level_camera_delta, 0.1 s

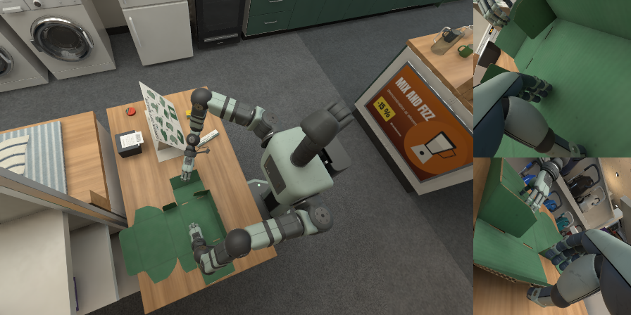R -152 1122 392, -13 93 -35, -13 -36 -92, 44, tips 12 10 105, 18 67 105, 3 67 105, -11 68 102. L -86 1184 104, -6 100 0, 37 2 -93, 81, tips 12 8 103, 18 -89 104, 4 -90 105, -11 -90 102. Base. Camera 1197, 8 91 41, 100 -9 0

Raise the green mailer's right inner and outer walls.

R509478480505484499499t502501500i500500500m500500500r500500500 L507519499498500496489t505498501i500500500m501504502 B500500500
